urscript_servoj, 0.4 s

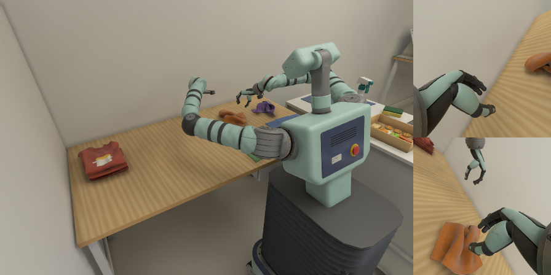R joints 104 56 -77 107 70 -62 78, 617 -30 922, 23 12 -97, 85 46 26, 34, tips 13 16 104, 18 63 105, 3 62 106. L joints 91 56 -53 76 86 -67 40, 738 190 939, 18 -6 -98, -93 32 -19, 34, tips 13 -16 105, 18 -63 105, 3 -63 105. Torso joints 129. Base. Camera -394 737 1523, 74 -39 -55, -48 -87 -4
servoj([1.8175, 0.9769, -1.3380, 1.8600, 1.2224, -1.0885, 1.3635]) # right
rq_move(146) # right
set_thumb([0.013, 0.016, 0.104]) # right
set_index([0.018, 0.063, 0.105]) # right
set_middle([0.003, 0.062, 0.106]) # right
servoj([1.5821, 0.9797, -0.9241, 1.3182, 1.5028, -1.1778, 0.7020]) # left
rq_move(148) # left
set_thumb([0.013, -0.016, 0.105]) # left
set_index([0.018, -0.063, 0.105]) # left
set_middle([0.003, -0.063, 0.105]) # left
set_torso([0.129])
set_base([0.000, 0.000, 0.0000])

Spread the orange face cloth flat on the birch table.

servoj([1.7802, 1.1173, -1.3339, 1.8165, 1.3722, -0.9946, 1.1135]) # right
rq_move(147) # right
set_thumb([0.013, 0.015, 0.104]) # right
set_middle([0.004, 0.063, 0.106]) # right
servoj([1.5585, 0.9812, -0.9463, 1.4736, 1.4807, -1.2140, 0.8206]) # left
rq_move(147) # left
set_base([0.000, 0.000, -0.0003])
